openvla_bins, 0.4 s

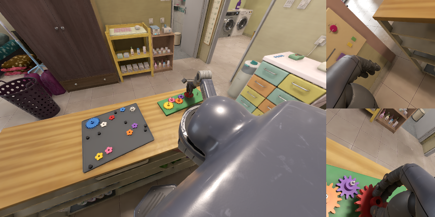R 202 -124 839, 0 67 74, -11 -74 67, 12, tips 15 33 125, 24 60 125, 6 59 125, -10 43 56, -22 42 51. L -495 511 271, 0 67 74, 98 13 -12, 96, tips 15 12 123, 21 -106 124, 4 -106 125, -13 -107 122, -28 -104 102. Base. Head -50 48. Camera 1420, 0 -67 -74

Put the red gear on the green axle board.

128 133 133 128 128 128 0 128 128 128 128 128 128 128 128 128 128 128 128 128 128 128 128 128 128 128 128 128 255 128 128 128 128 128 128 128 128 128 128 128 128 128 128 128 128 128 128 128 128
